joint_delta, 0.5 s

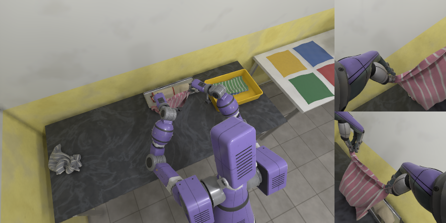R joints 76 22 -23 91 43 -67 1, 669 -105 302, 40 21 -89, 78 43 45, 0, tips 15 39 125, 22 48 125, 3 47 125, -13 47 121. L joints 76 18 -31 99 9 -81 33, 665 118 305, 45 1 -89, -89 -1 -45, 0, tips 16 -39 125, 24 -52 126, 4 -49 125, -13 -47 122. Torso joints 462. Base. Camera 48 311 1308, 45 -18 -87, -37 -93 0

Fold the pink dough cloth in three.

R388550502644500457544501t503524490i497487494m502494496r500500500 L390533499639491432534500t501475489i496516493m500507496 B500500500
